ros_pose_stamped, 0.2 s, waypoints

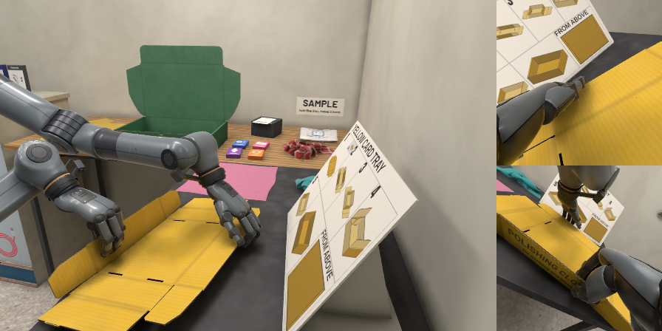R 476 -10 37, 16 -6 -99, 91 -38 17, 1, tips 16 37 124, 24 55 124, 6 54 124, -13 53 121. L 719 22 12, -14 -10 -99, -91 41 8, 0, tips 67 -95 79, 27 -81 105, 6 -85 111, -16 -79 106. Base. Camera 721 -630 444, 7 93 -35, 100 -7 1
right_pose: {position: {x: 0.4764, y: -0.0096, z: 0.0374}, orientation: {x: 0.829, y: 0.553, z: 0.051, w: 0.068}}
right_gripper: {position: 0.0013}
right_thumb: {thumb_x: 0.0163, thumb_y: 0.0367, thumb_z: 0.1240}
right_index: {index_x: 0.0242, index_y: 0.0547, index_z: 0.1244}
right_middle: {middle_x: 0.0056, middle_y: 0.0542, middle_z: 0.1244}
right_ring: {ring_x: -0.0131, ring_y: 0.0530, ring_z: 0.1208}
left_pose: {position: {x: 0.7188, y: 0.0220, z: 0.0121}, orientation: {x: 0.542, y: -0.836, z: 0.005, w: 0.086}}
left_gripper: {position: 0.0000}
left_thumb: {thumb_x: 0.0666, thumb_y: -0.0949, thumb_z: 0.0794}
left_index: {index_x: 0.0272, index_y: -0.0806, index_z: 0.1048}
left_middle: {middle_x: 0.0056, middle_y: -0.0852, middle_z: 0.1112}
left_ring: {ring_x: -0.0158, ring_y: -0.0789, ring_z: 0.1059}
base: {forward: 0.0000, left: 0.0000, turn_left: 0.000}

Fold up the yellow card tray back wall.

right_pose: {position: {x: 0.4766, y: -0.0094, z: 0.0374}, orientation: {x: 0.829, y: 0.553, z: 0.051, w: 0.068}}
right_gripper: {position: 0.0044}
right_thumb: {thumb_x: 0.0163, thumb_y: 0.0357, thumb_z: 0.1240}
right_index: {index_x: 0.0242, index_y: 0.0577, index_z: 0.1244}
right_middle: {middle_x: 0.0056, middle_y: 0.0572, middle_z: 0.1244}
right_ring: {ring_x: -0.0131, ring_y: 0.0554, ring_z: 0.1209}
left_pose: {position: {x: 0.7187, y: 0.0220, z: 0.0122}, orientation: {x: 0.542, y: -0.836, z: 0.005, w: 0.085}}
left_thumb: {thumb_x: 0.0664, thumb_y: -0.0952, thumb_z: 0.0793}
left_index: {index_x: 0.0272, index_y: -0.0814, index_z: 0.1052}
left_middle: {middle_x: 0.0056, middle_y: -0.0851, middle_z: 0.1112}
left_ring: {ring_x: -0.0159, ring_y: -0.0790, ring_z: 0.1051}
